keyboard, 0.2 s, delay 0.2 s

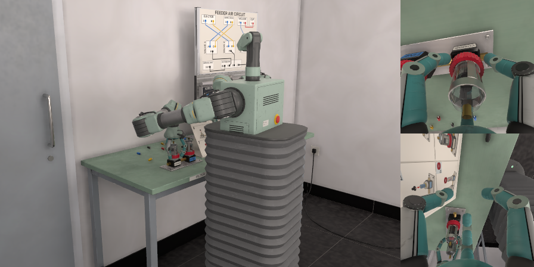R 108 458 2099, 0 100 0, 40 0 -92, 53, tips 0 -34 147, 30 17 147, -30 17 146. L -137 562 1890, 0 100 -1, -39 0 -92, 62, tips 0 39 147, 34 -19 147, -34 -20 147. Base. Camera 632, 0 23 97, 100 0 0

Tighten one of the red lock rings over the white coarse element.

L> x25 thumb 0 -24 -9 index -28 16 -16 middle 28 17 -16
